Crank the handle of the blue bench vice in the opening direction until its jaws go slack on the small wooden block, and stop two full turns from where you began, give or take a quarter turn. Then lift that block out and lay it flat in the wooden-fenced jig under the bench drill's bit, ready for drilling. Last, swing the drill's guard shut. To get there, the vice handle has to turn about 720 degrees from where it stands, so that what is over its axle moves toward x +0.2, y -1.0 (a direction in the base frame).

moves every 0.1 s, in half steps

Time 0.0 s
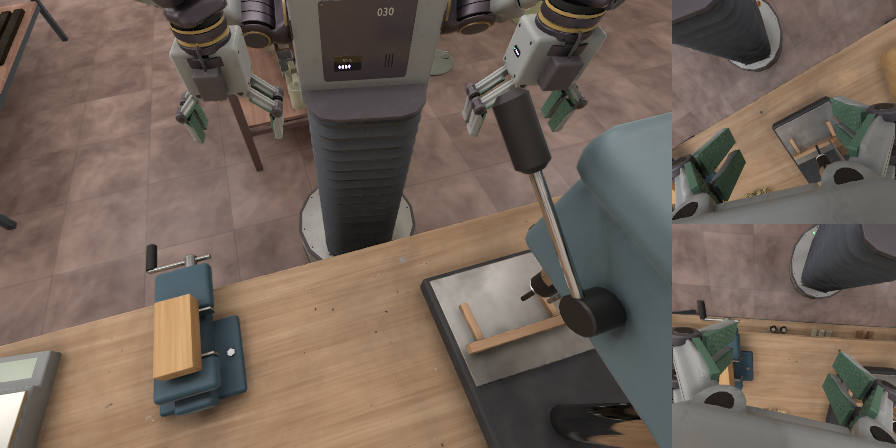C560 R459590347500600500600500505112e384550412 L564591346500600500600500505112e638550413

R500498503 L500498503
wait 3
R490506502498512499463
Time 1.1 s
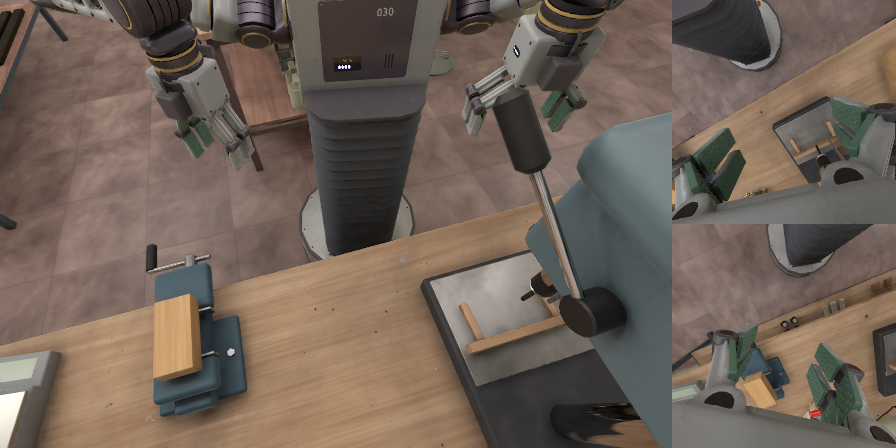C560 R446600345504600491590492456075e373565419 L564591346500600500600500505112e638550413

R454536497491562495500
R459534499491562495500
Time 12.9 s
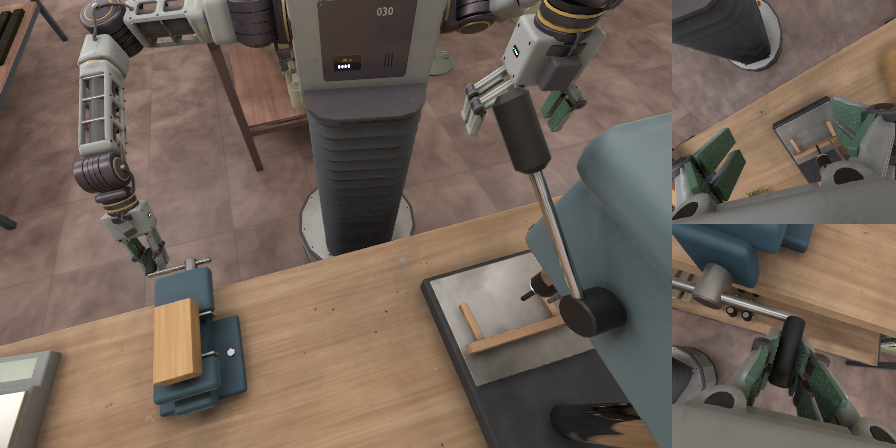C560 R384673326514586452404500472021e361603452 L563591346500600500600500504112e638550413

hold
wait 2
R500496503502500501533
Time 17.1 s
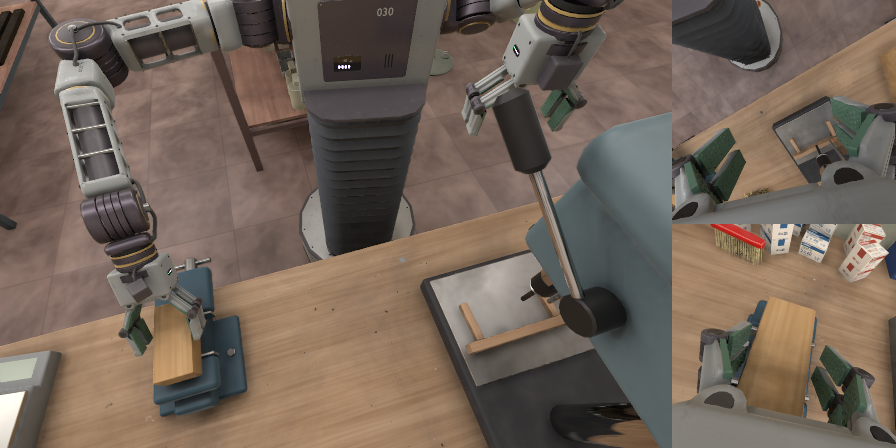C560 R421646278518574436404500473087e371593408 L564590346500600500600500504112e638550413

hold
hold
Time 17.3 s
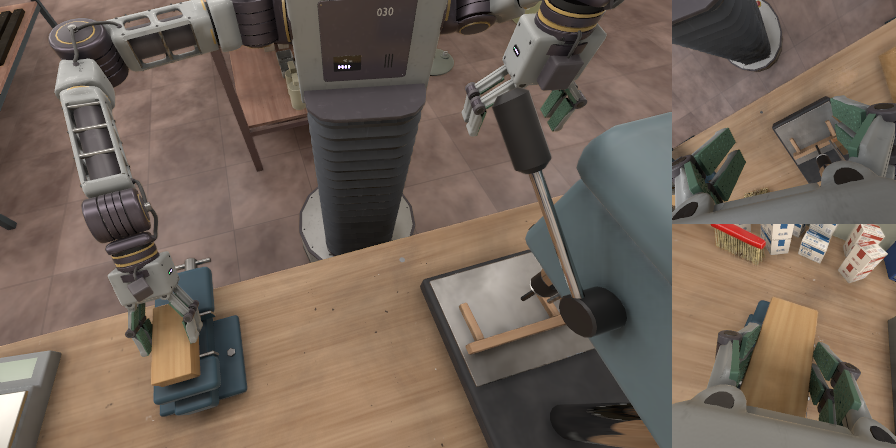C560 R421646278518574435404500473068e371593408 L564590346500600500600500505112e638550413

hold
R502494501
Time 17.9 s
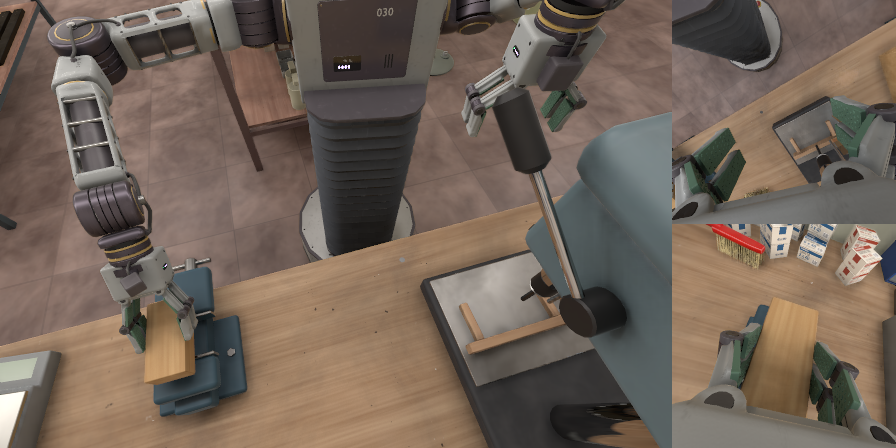C560 R420641279518574435404499473067e370592409 L564591346500600500600500504112e638550413

R501456511
R501470508
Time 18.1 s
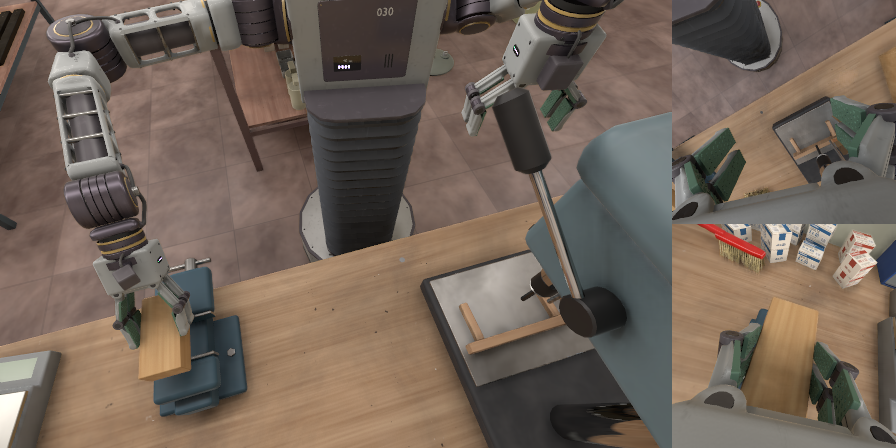C560 R420637280518574435404500473067e370592410 L564590346500600500600500504112e638550413

R502482504
hold
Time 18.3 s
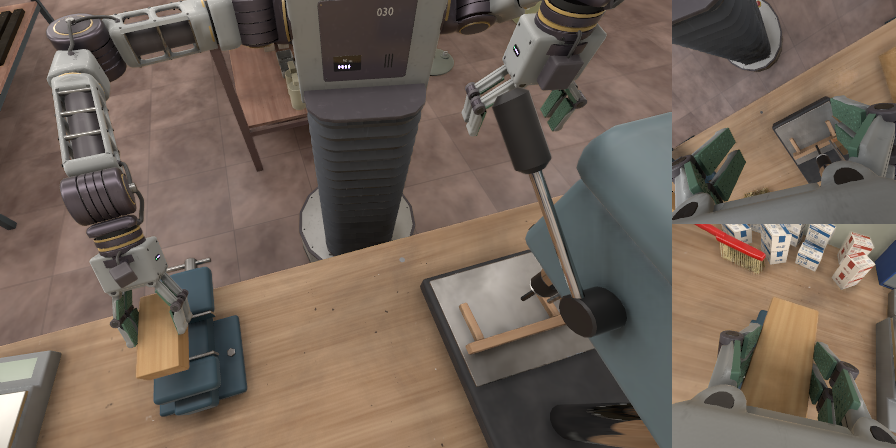C560 R420636280518574435404500473067e370592411 L564590346500600500600500505112e638550413

hold
hold
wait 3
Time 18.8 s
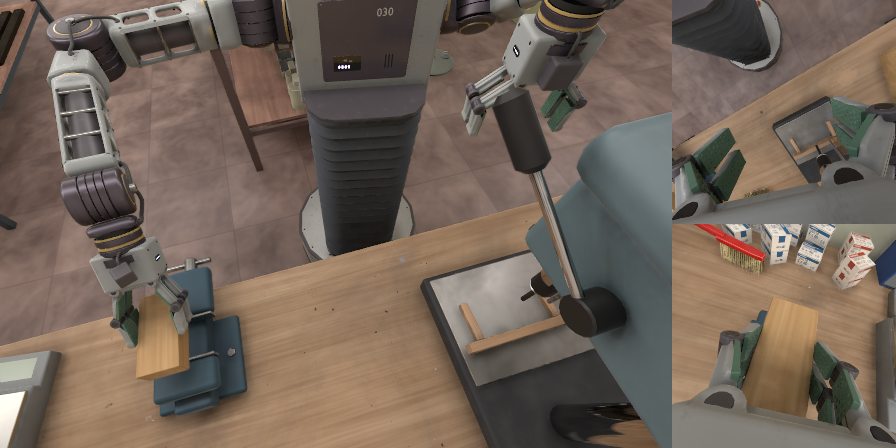C560 R420636280518574435404500473067e370592410 L564590346500600500600500504112e638550413

hold
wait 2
R522496508500494500500
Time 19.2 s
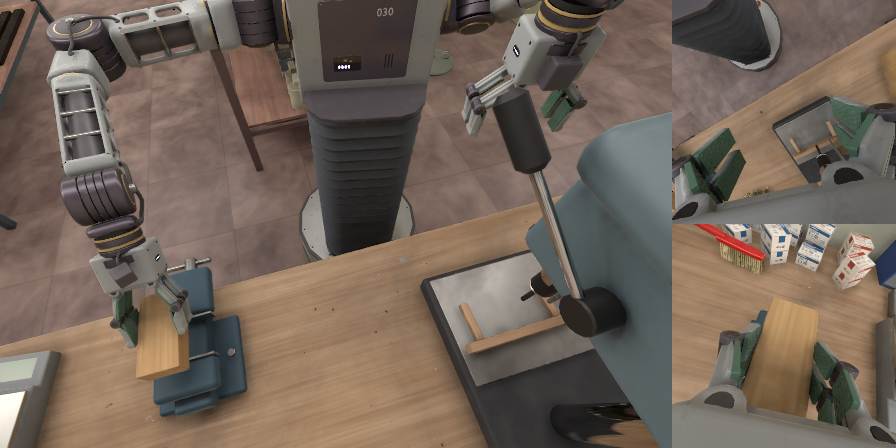C560 R420636280518574435404500473067e370592410 L564590346500600500600500504112e638550413

R546496517500486500500
R575498523500478500500e509492484
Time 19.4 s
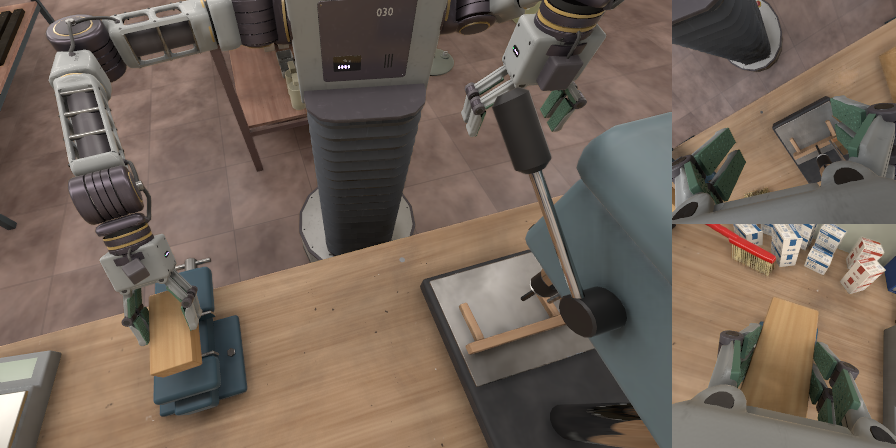C560 R426636282522574437406500467067e370592410 L563590346500600500600500505112e638550413

R594500529500472500500e510490482 L505500504500500500460
R607498532500468500500 L511508502496506499460
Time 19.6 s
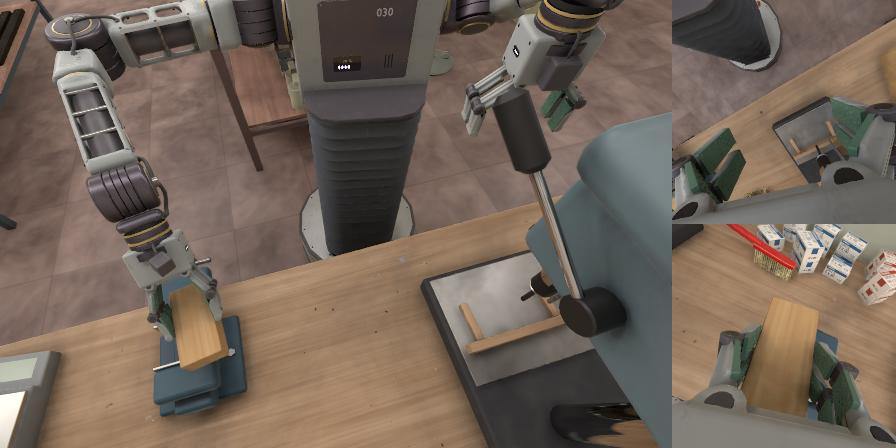C560 R437637285529574440410499456067e371590409 L564591346500600500600500504109e638550413

R610500535500468500500 L520518501491512498460
R613498535498468499500 L528530501490520496460
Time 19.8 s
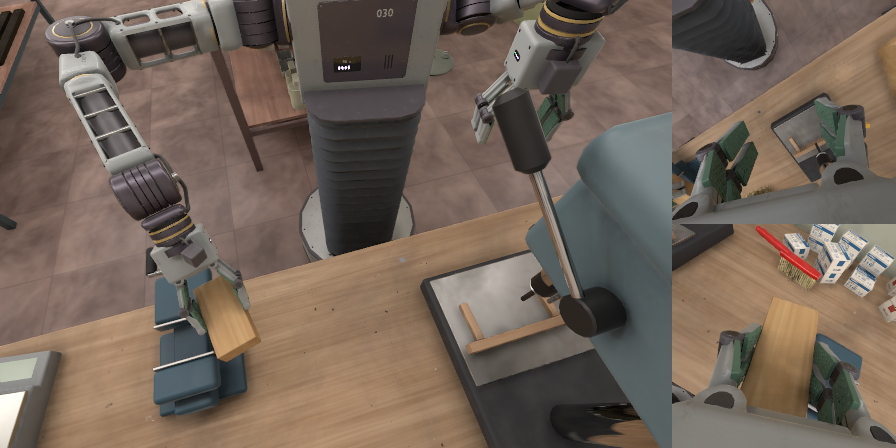C560 R449637288536574443416499446067e372590406 L566593346501600496600499498074e640552414

R610502535501468498500 L534540501486526495460
R610500535501466498500e524494460 L537544500484530494460e531526522
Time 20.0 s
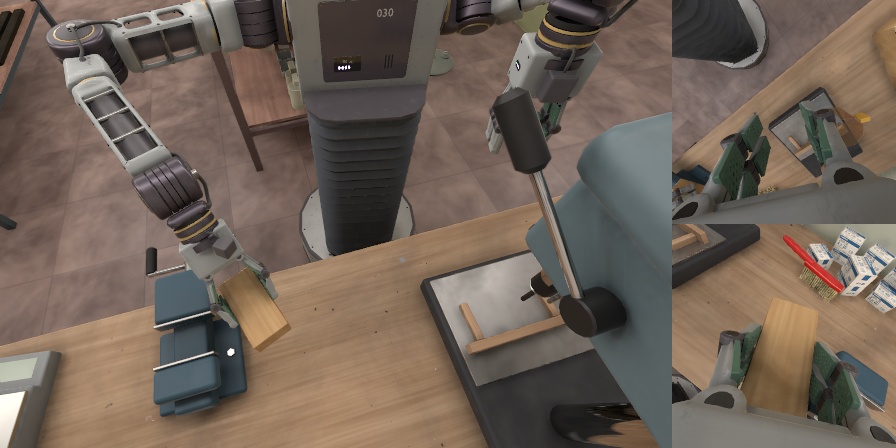C560 R460638292543574448423500436067e374591403 L570598346502600491599497488042e643555416

R609500534500466500500e528490458 L534542501482530493460
R607500535498468499500 L531540501482530493468
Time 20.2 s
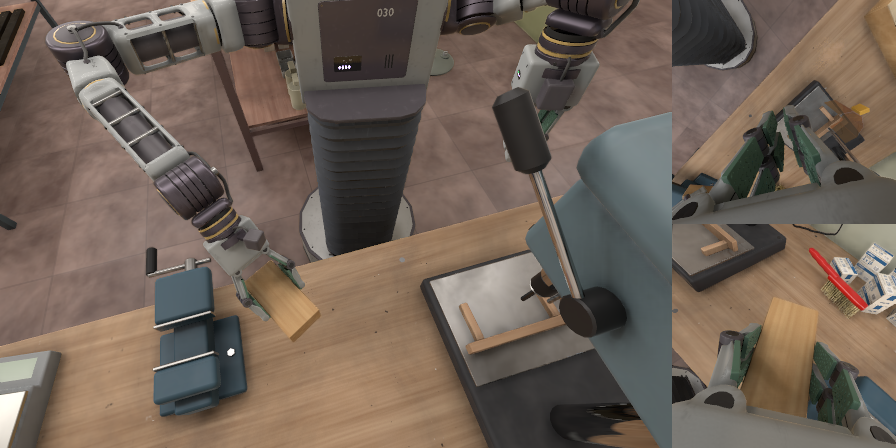C560 R472638295548574454431500427067e377589399 L573603345504599484597493477007e647558419

R606502537500468500500 L528542501482530493500
R607500535500468500500 L530546499482532493500
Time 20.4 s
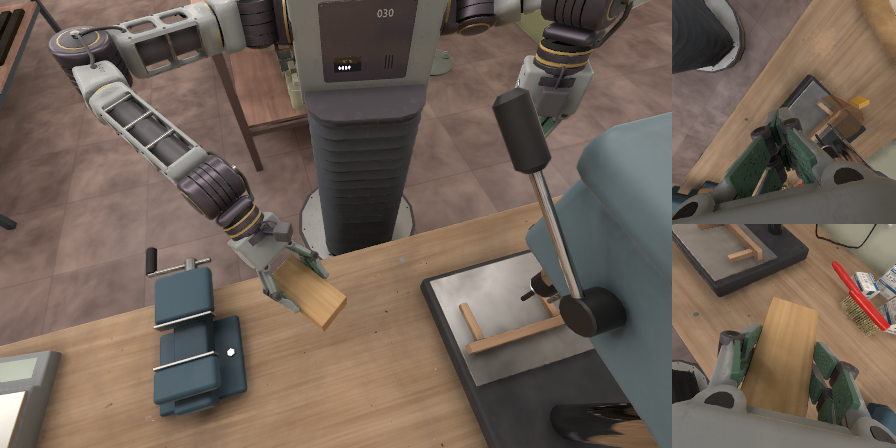C560 R483639299553575460440500420067e380589395 L576608345504597477594489467000e650563422

R609502534500468500500 L528552498482530490500
R610500535498468499500 L523560498484530488500e523534520
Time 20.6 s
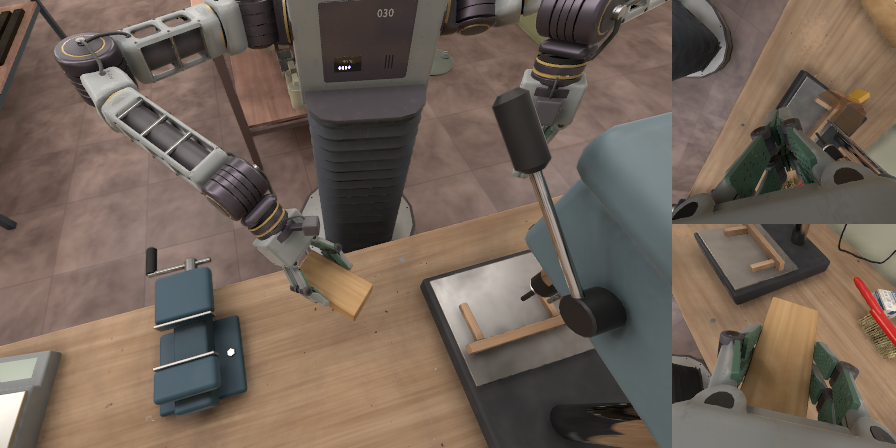C560 R495639302558575467450500413067e384590389 L579614345505595471589483458000e654567425

R607500535498468499500 L514562499483530486500e515526513
R604500533500468497500 L503558497485528484500
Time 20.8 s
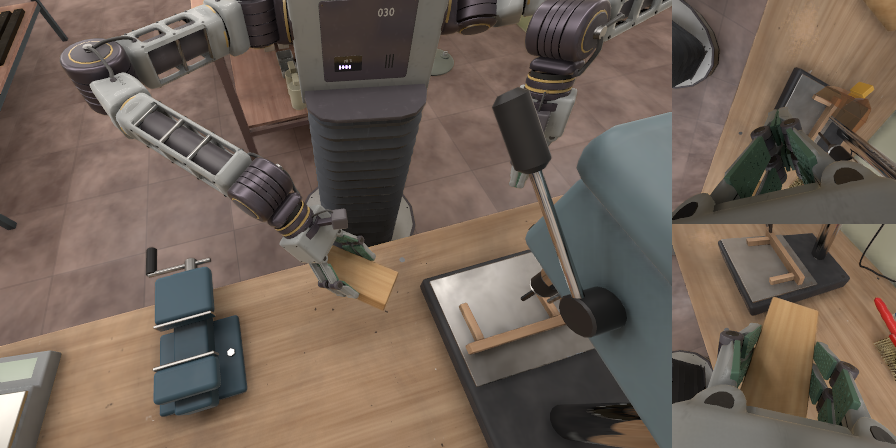C560 R507639306562574474461500408067e389590384 L581621344506593464582475449000e656570427

R606504534501466498500 L491554498483528483500
R604504530500464500500 L487548497483528483500
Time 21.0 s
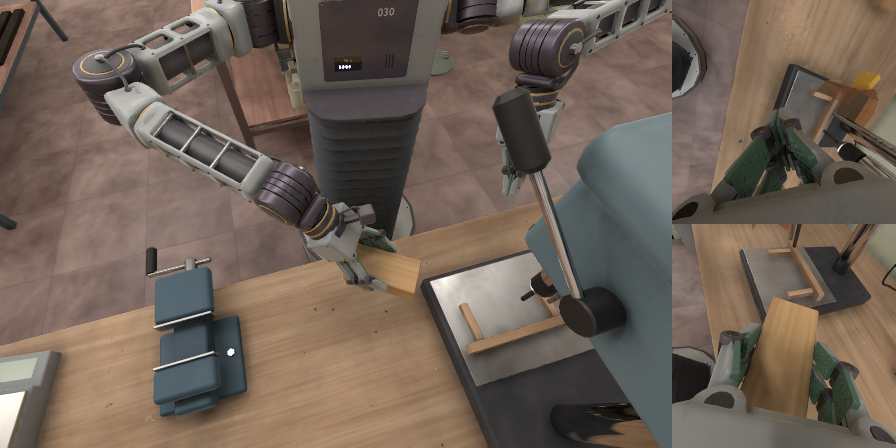C560 R518640309564574482473500404067e396591378 L579627343508591458575467443000e657572427

R605504528498464499500e577516448 L489548498485526481500
R605508528498466499500e587516449 L489550498486526480500
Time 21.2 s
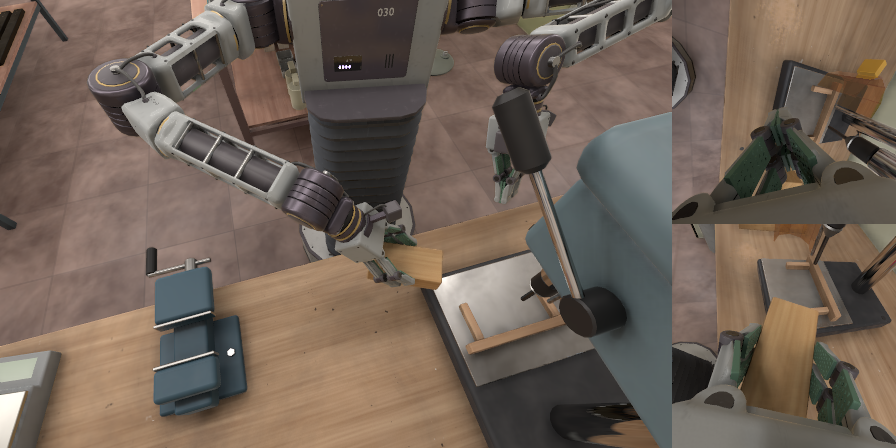C560 R530641312566574491486500401067e404593373 L578632343510587453567459438000e657574426

R604512524498468499500e590520454 L489550498487526478500e493502478
R602518517500470500500 L486552498487526478500e491504474
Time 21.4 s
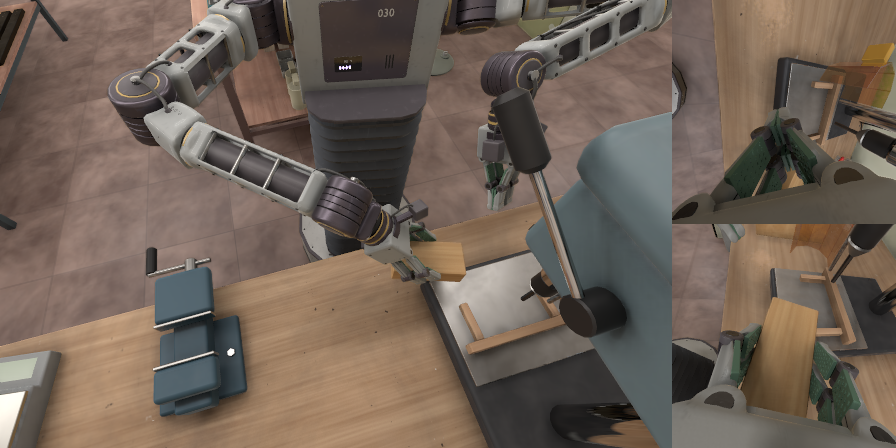C560 R541643314567574499498500400067e413595368 L577638342512584448557451434000e656575425

R604518511498472499500 L486550498486524477500e491514468
R601530506500472500500 L487552499487524475500e491524465
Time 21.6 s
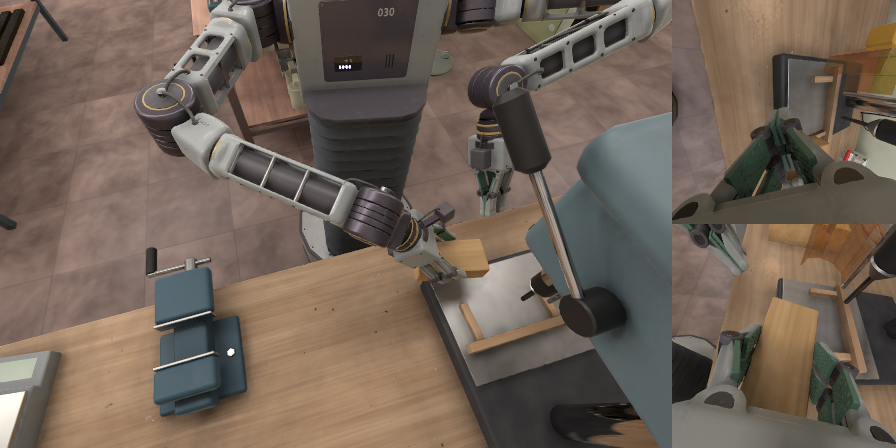C560 R552646315566574506509500400067e424597364 L576644342515580442546443432000e655576422

R596530499498472499500 L490542496487522475500e491522465
R587530494498474499500 L489538498490520475500e488520463
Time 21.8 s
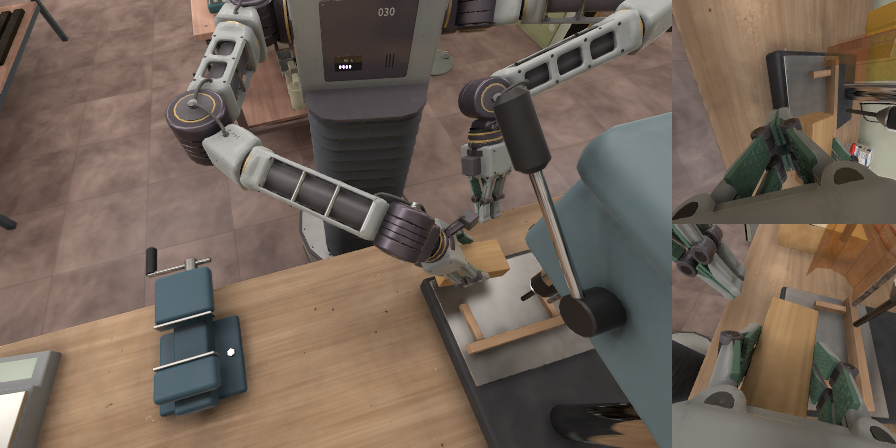C560 R563650314565574514520501402067e437601362 L575649341517576438535436431000e655578418

R574530491498478499500 L490536499491518476500e488518465
R555524489498486499500 L489530501492516482500e491518474
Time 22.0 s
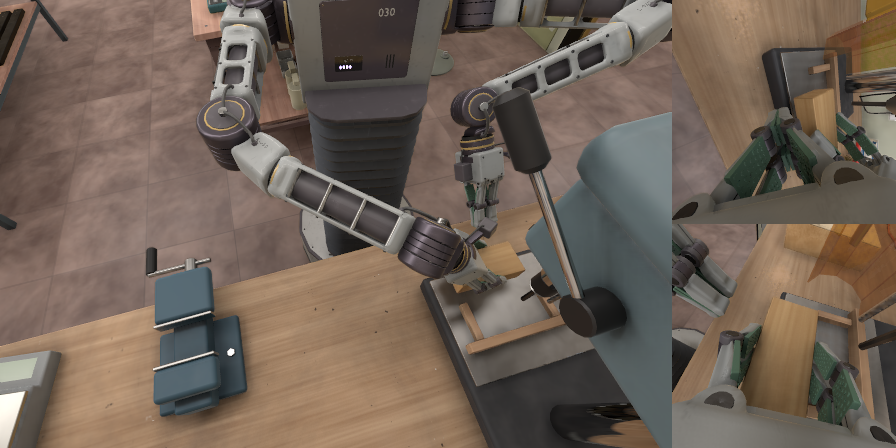C560 R571653313564574519528501404067e448604361 L574653341519573434525432431000e653580414

R533518486 L492518501493510486500e497516482
R514508491 L495508503497506492500e496510489
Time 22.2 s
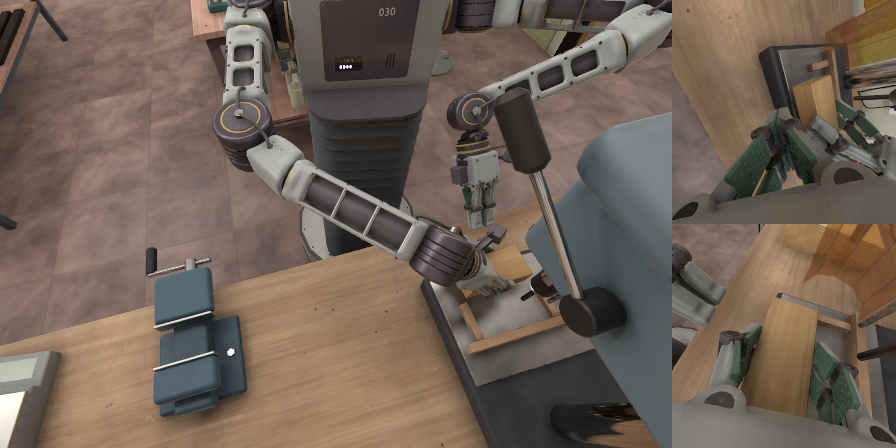C560 R574656311564574519528500404067e455606361 L574655341519571432520429432000e652582412

hold
hold
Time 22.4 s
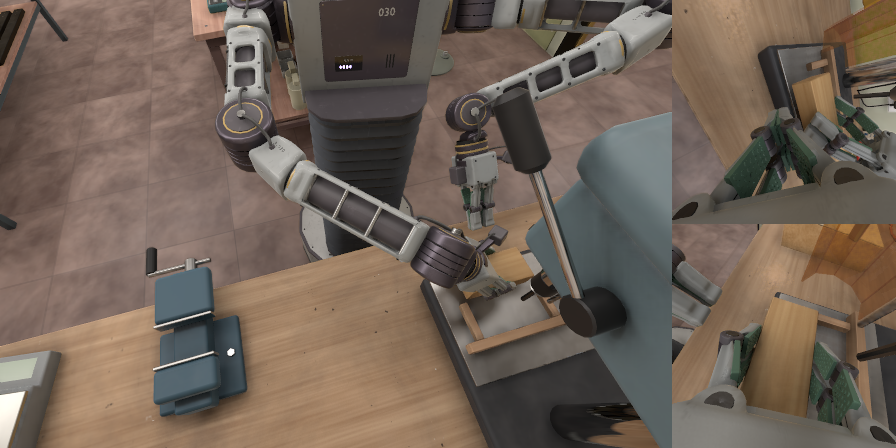C560 R574656311564574519528500404067e456606361 L574655341519571432519429432000e652582412

hold
L499498502
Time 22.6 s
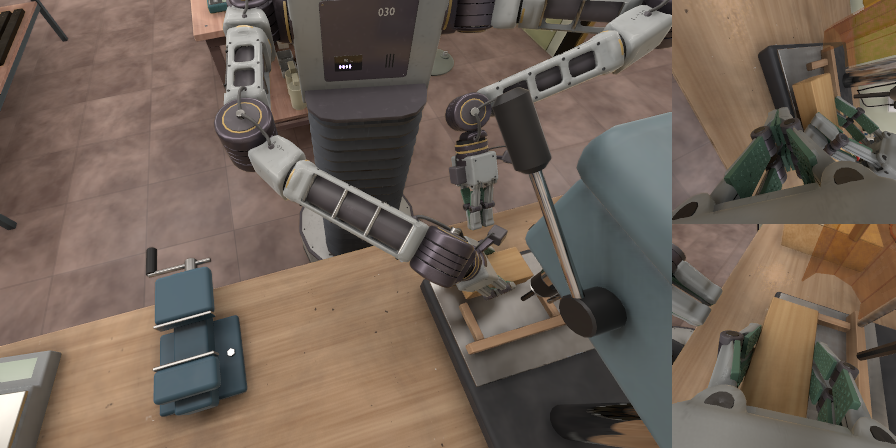C560 R574656311565574519528500404067e456606361 L574655341519571432519429432000e652582412

hold
R496496502
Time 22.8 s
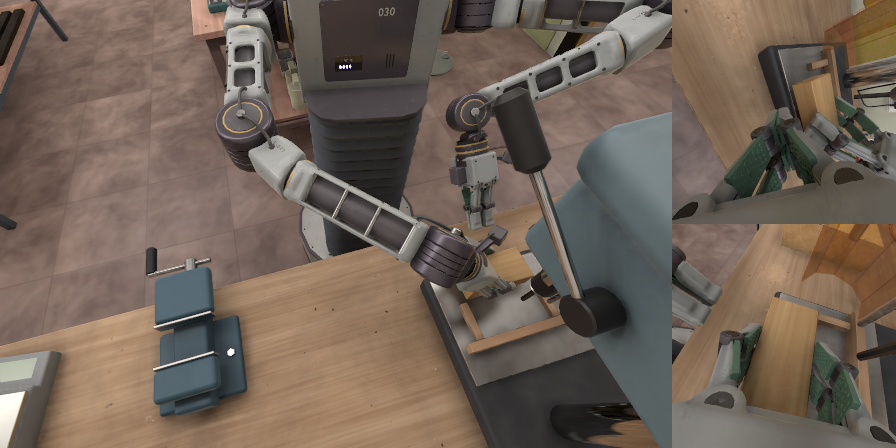C560 R574656311564574519528500404067e456606361 L574655341519571432519429432000e652582412

R493496502 L497494503
R493496502
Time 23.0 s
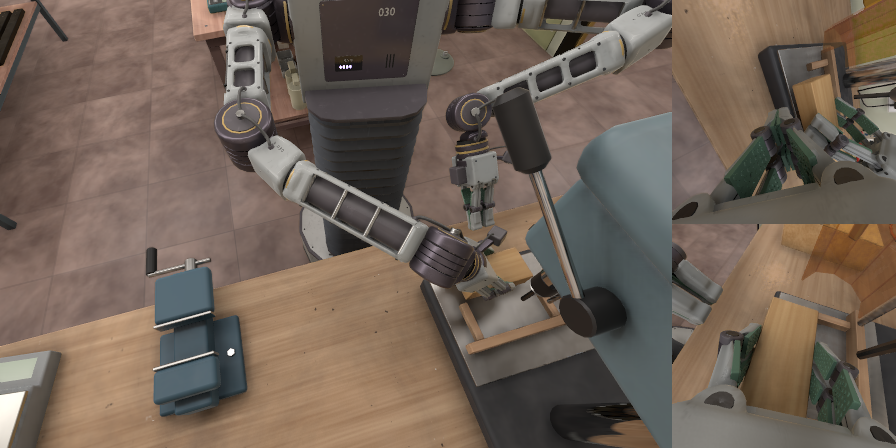C560 R574656311564574519528500404067e456606361 L574655341519571432519429432000e652582412

hold
hold
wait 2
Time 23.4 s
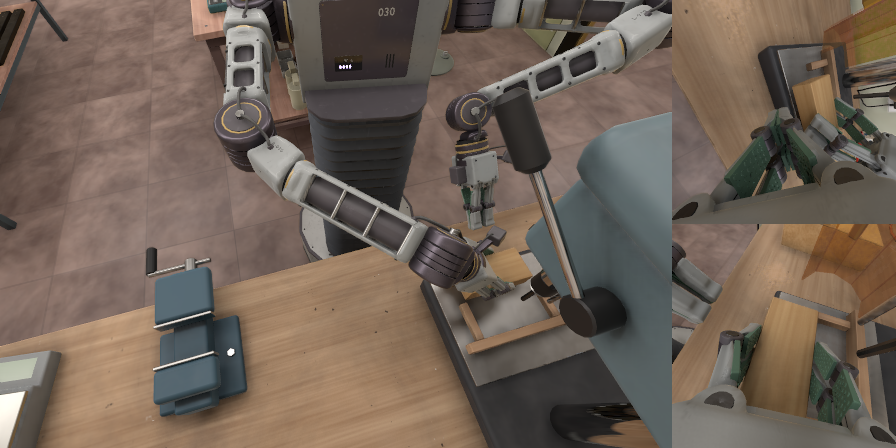C560 R574656311564574519528500404067e455606361 L574655341519571432519429432000e652582412

R499498502
R502500501
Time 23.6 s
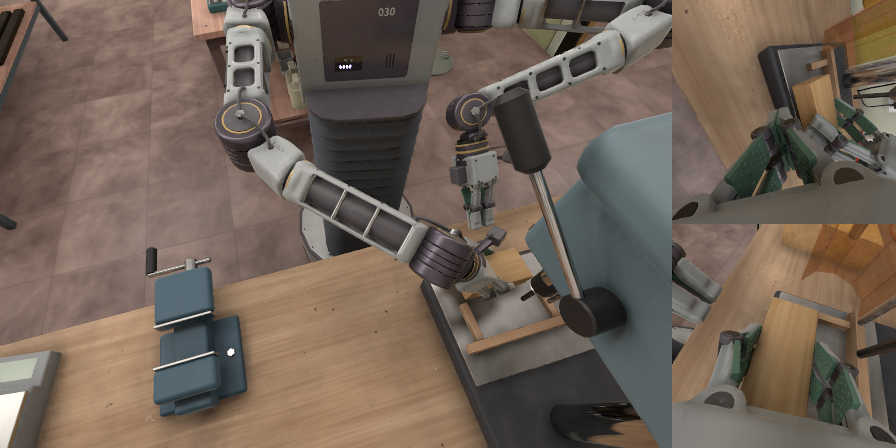C560 R574656311564574519528500404067e456606361 L574655341519571432519429432000e652582412

R504502501501500498500
R504502501
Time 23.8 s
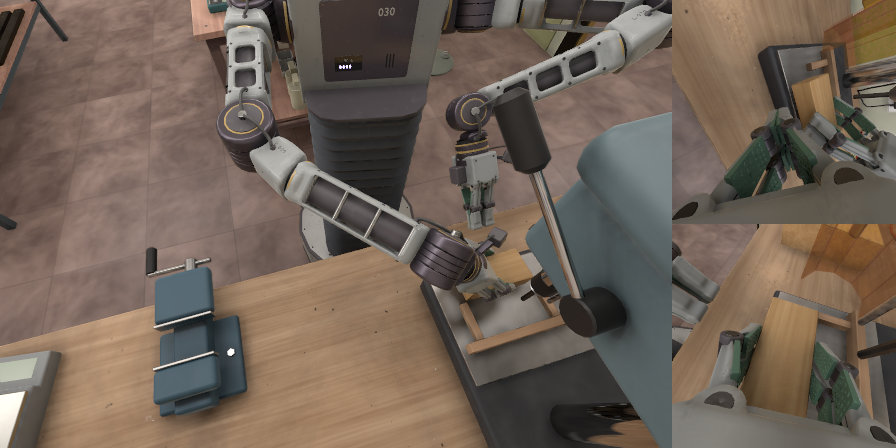C560 R574657311565574519528500404067e457607361 L574655341519571432519429432000e652582412

R503502500
R503500500500500497500
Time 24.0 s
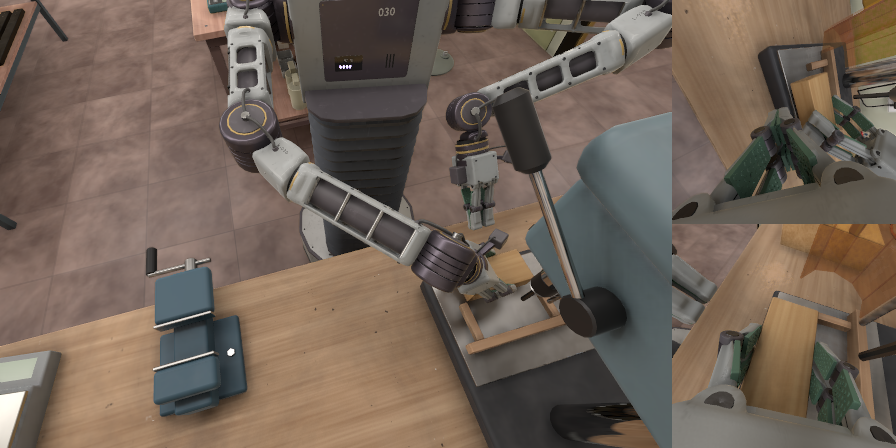C560 R575657310565574519528500404067e458607362 L574655341519571432519429432000e652582412

R502502501
R500504503
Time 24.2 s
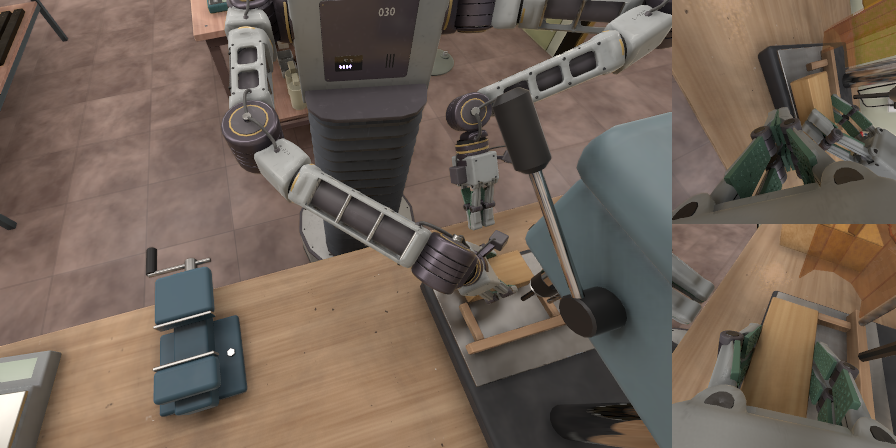C560 R576658310565573519528500404067e458608362 L574655341519571432519429432000e652582412

R499506504
R497496503
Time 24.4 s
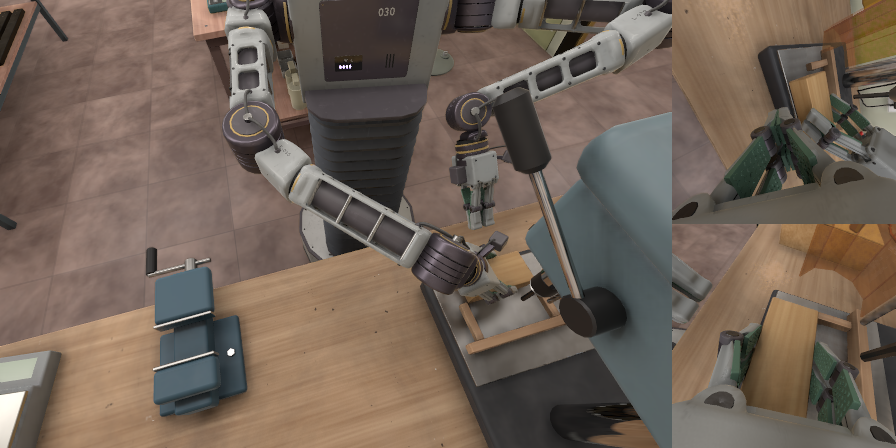C560 R576658310565573519528500404068e458608362 L574655341519571432519429432000e652582412

hold
hold
